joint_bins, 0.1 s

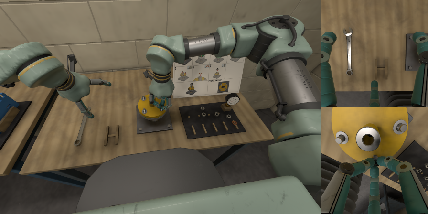R joints 101 24 -101 110 -112 97 -39, 439 -63 967, 0 0 -100, 8 -100 0, 8, tips 0 -9 147, 12 7 148, -11 6 148. L joints 108 51 -101 132 -138 97 -7, 478 215 1030, 48 0 -88, 43 -87 23, 142, tips 0 82 147, 71 -41 147, -71 -41 147. Torso joints 363. Base. Head -8 52. Camera 101 -10 1391, 61 -9 -79, -14 -99 0

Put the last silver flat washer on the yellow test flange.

127 128 128 128 127 127 129 0 128 128 128 128 128 128 128 128 128 128 128 128 128 128 128 128 254 128 128 128 128 128 128 128 128 128 128 128 128 128 128 128
